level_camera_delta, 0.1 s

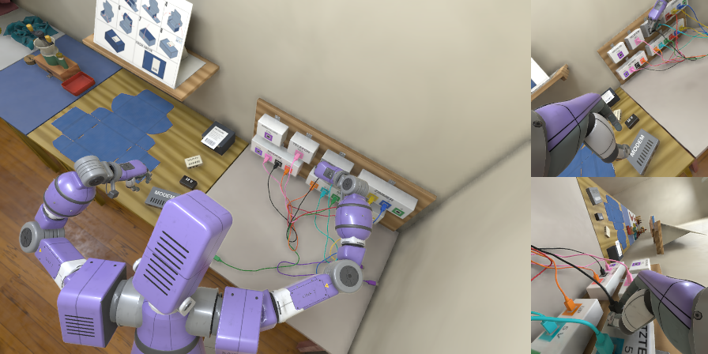R 341 1019 634, 28 77 57, -89 -2 46, 3, tips 24 37 122, 15 66 127, 7 45 63, -10 43 56. L -335 987 523, 1 100 0, -66 0 -75, 15, tips 15 -25 124, 15 -68 125, 6 -43 75, -10 -40 67. Base. Camera 1251, 9 86 50, 99 -10 0

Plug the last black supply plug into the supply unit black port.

R500500500500500500507t495493501i500502498m500500502r500498505 L500500500500500500501t500501500i501500500m500500500r500500500 B500500500
